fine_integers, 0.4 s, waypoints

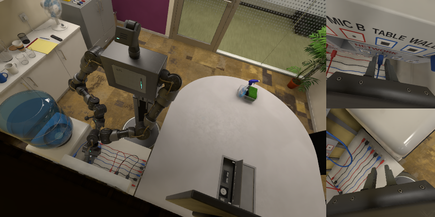R 370 -207 937, 46 -7 -89, -52 -83 -21, 23. L 600 -110 983, 61 0 -79, 0 -100 0, 23. Base. Camera 702 331 2128, -52 -8 -85, -33 94 11
36958,-20729,93715,-28419,8978,-7262,2327,60035,-11011,98326,29716,-59,10166,2327,0,0,0

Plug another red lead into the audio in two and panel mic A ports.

36929,-20706,93723,-28419,8978,-7266,2327,52180,-10287,101683,29609,-775,8931,2327,18,0,1
